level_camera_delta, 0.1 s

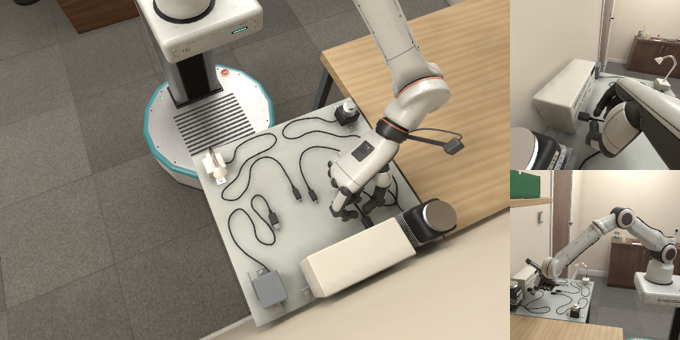R 236 699 179, 18 87 -47, -94 1 -35, 2, tips 24 49 154, 26 83 156, 9 63 99, -14 59 88, -31 57 80. Base. Camera 1537, 0 92 38, 100 0 0

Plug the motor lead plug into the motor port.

R500500501500500500506t500496500i500504500m499500504r500500503l500499503 B500500500
